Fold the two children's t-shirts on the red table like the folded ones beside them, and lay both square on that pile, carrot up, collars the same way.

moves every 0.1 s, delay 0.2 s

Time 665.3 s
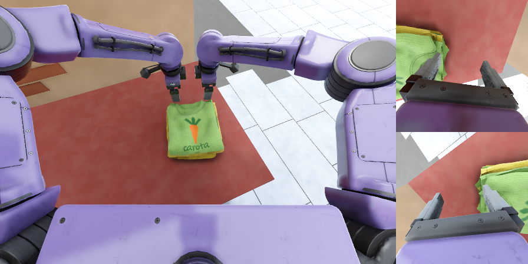C562 R509625374498597523509523403094e575550311 L478625371497597523491477597094e429532302 E500562

R513477490494500499500 L489478486494500499500
R519477483493500499500 L484477478493500500500
R523477476493500499500e524488490 L482477472493500500500
R528478470493500499500 L479478465493500500500
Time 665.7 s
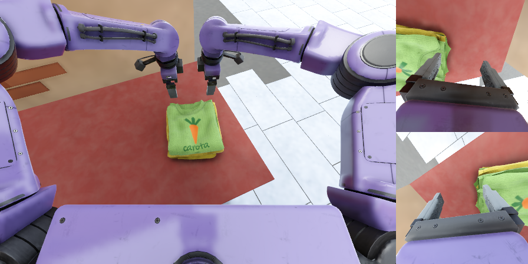C562 R512618372498598518510518402094e576548310 L476619369498598519490481598094e425531301 E500562

R530478466493500500500 L476479461493500499500
R533480463494500500500 L473480458493500499500
R534480461494500499500 L471481456493500500500e465488470
R534482459494500499500 L471482455494500500500
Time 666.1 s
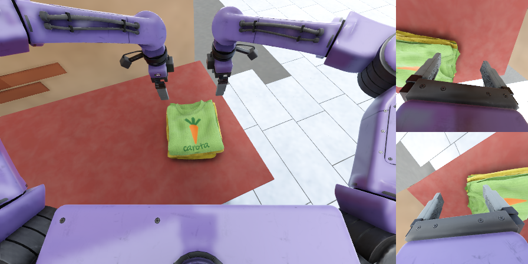C562 R520611364499599511510511401094e585543306 L469611358499599511490489599094e417525294 E500562

R533483460494500499500e535492475 L473483455494500500500
R532485462494500499500e533495475 L474485457495500500500
R529487466495500499500e529497477 L477487461495500500500
R520492476 L484492473
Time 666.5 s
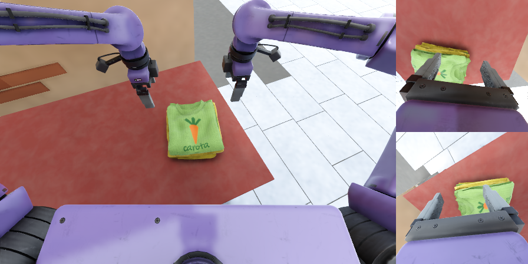C562 R532605351499600505510505401094e598539297 L460605344500600505491495599094e406522284 E500562

R510496487
hold
hold
hold
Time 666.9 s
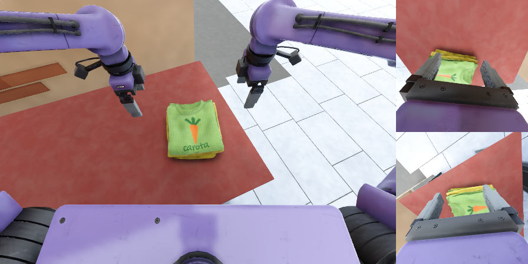C562 R539601342500600501510501400094e606538292 L454601334500600501491499600094e398521276 E500562

hold
hold
hold
hold
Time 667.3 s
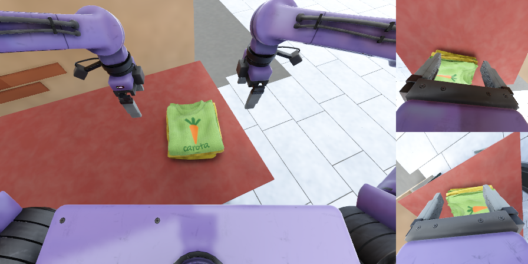C562 R539601342500600500510500400094e606538291 L454602333500600500491500600094e398521275 E500562

hold
hold
hold
hold
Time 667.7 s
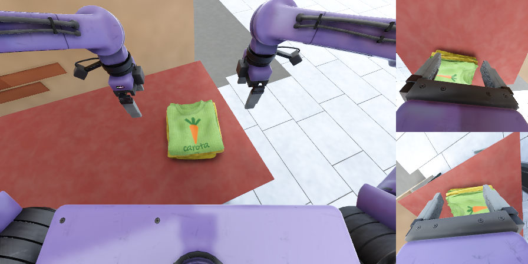C562 R539601342500600500510500400094e606538291 L454602333500600500491500600094e399521275 E500562

hold
hold
hold
hold
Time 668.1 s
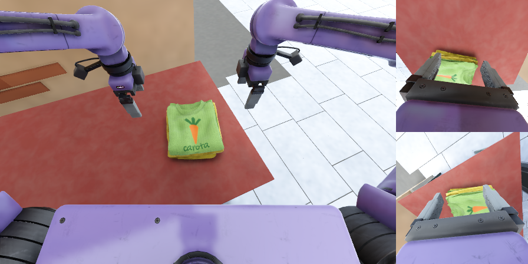C562 R539601342500600500510500400094e606538291 L454602333500600500491500600094e399521275 E500562

hold
hold
hold
hold
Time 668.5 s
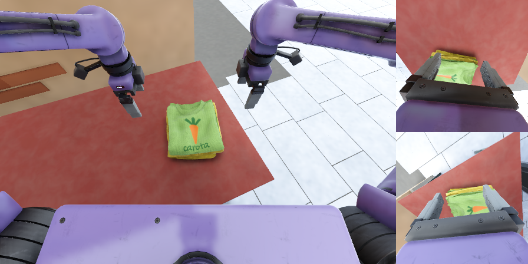C562 R539601342500600500510500400094e606538291 L454602333500600500491500600094e399521275 E500562

done
